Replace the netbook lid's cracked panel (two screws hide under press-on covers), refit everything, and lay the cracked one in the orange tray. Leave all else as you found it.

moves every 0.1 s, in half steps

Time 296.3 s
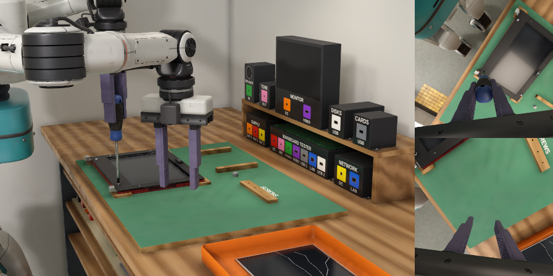C515 R487601544500600500596500471050e447529480 L450579591500600500548500588031e435513665

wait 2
L500506500500502500500
hold
L500504500
L500496500
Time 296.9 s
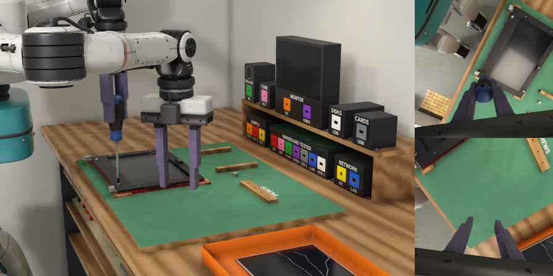C515 R487601544500600500596500471050e447529480 L450579591500600500551500586031e435514665

L500488500500494500500
L501488502500452500500e494480500
L501494502500408500500e493476501
L500498503500392500500
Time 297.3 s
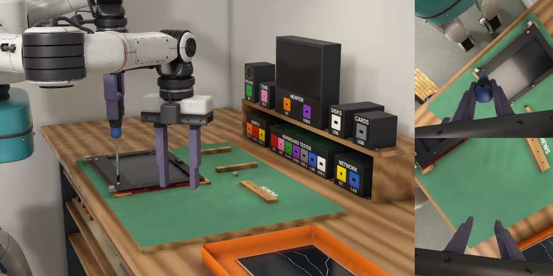C515 R487601544500600500596500471050e447529480 L450577591500600500507500600031e434510665

L500500503500388500500
L497500503500388500500e490472501
L498500501500388500500
L498500501500386500500
